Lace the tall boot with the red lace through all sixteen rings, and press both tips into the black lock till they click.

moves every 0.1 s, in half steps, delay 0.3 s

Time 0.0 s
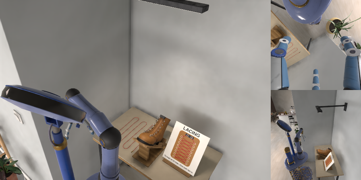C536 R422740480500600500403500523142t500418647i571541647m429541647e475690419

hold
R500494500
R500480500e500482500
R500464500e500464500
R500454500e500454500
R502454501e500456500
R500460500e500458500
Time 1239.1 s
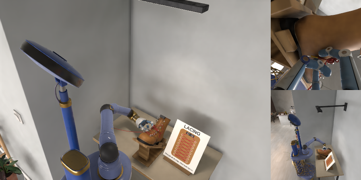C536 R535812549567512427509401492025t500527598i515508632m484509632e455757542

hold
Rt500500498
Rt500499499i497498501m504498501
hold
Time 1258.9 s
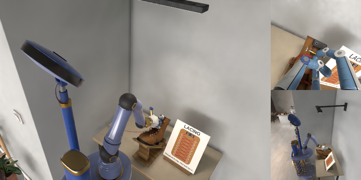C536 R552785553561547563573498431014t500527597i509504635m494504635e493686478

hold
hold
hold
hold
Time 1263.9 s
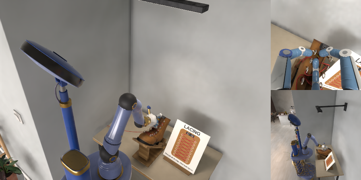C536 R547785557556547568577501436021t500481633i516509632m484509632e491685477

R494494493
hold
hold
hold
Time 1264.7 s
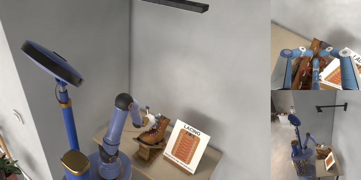C536 R544783554556547568577501436020t500482633i515509632m484509632e488684475

hold
hold
hold
hold
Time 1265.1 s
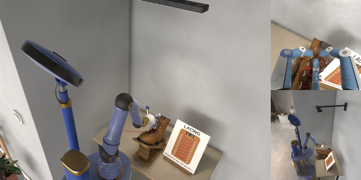C536 R544783554556547568577501436020t500482633i515509632m484509632e488684475

hold
hold
hold
hold
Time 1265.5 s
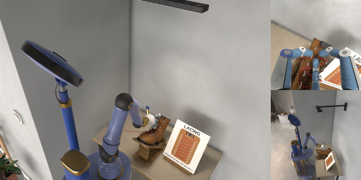C536 R544783554556547568577501436020t500482633i515509632m484509632e488684475

hold
hold
hold
hold
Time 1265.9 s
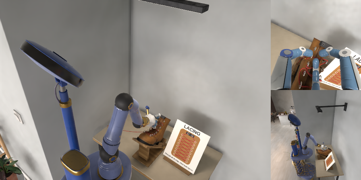C536 R544783554556547568577501436020t500482633i515509632m484509632e488684475

hold
hold
hold
hold
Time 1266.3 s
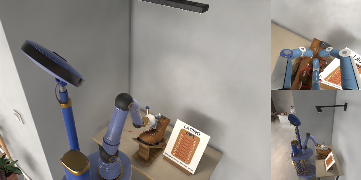C536 R544783554556547568577501436020t500482633i515509632m484509632e488684475

hold
hold
hold
hold
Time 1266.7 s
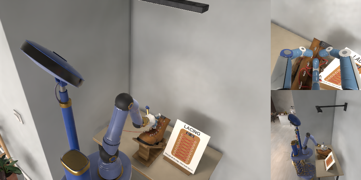C536 R544783554556547568577501436020t500482633i515509632m484509632e488684475

hold
hold
hold
hold
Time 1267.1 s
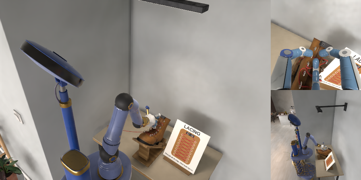C536 R544783554556547568577501436020t500482633i515509632m484509632e488684475

hold
hold
hold
hold
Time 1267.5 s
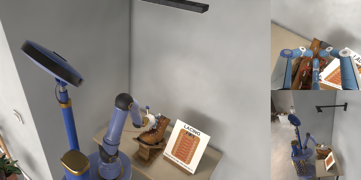C536 R544783554556547568577501436020t500482633i515509632m484509632e488684475

hold
hold
hold
hold
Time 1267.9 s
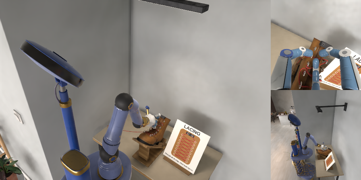C536 R544783554556547568577501436020t500482633i515509632m484509632e488684475

Re514502489
Re523504482
Re526504481
Re526504481
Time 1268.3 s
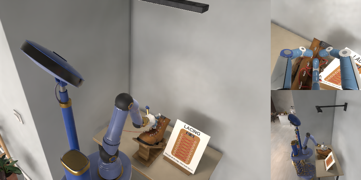C536 R544783554556547568577501436020t500482633i515509632m484509632e489684474

Re530506478
R500498500499498502500e524506476
R487484499495494511500e476488471
R473470497487492520500e420474473
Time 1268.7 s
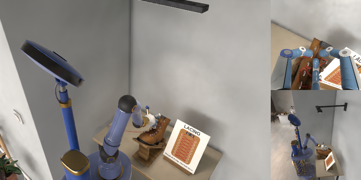C536 R544783554557547568576501435020t500482633i515509632m484509632e495685470

R468468494480492526500
R470476498475492526500
R478484501468494527500
R483492503461498528500e497498503
